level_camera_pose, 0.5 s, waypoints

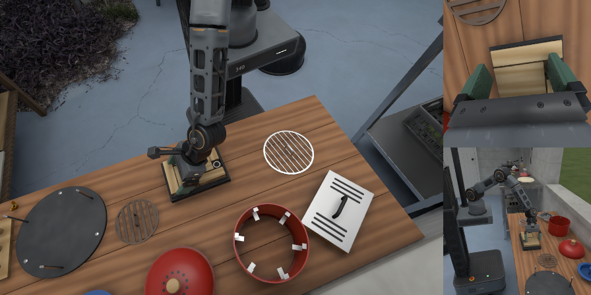R -158 621 255, -52 83 -19, -36 -1 93, 90. Base. Camera 1434, -5 87 48, 100 6 0
R460655314448583481464499593090 B500500500

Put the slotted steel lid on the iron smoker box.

R473643312449583476457499590050
